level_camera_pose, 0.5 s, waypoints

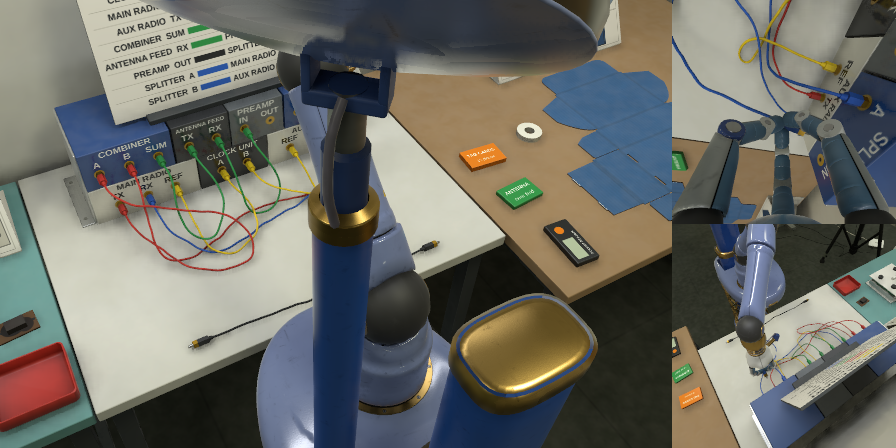R 22 881 1108, -2 100 10, -28 -10 95, 3, tips 0 -8 143, 10 1 145, -11 3 145. Base. Camera 1024, 1 73 68, 100 -2 0
R505720527498600510472490595003t500500500i500500500m500500500 B500500500

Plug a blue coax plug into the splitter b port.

R499724535497600507452492587000t500505497i484495491m516494491
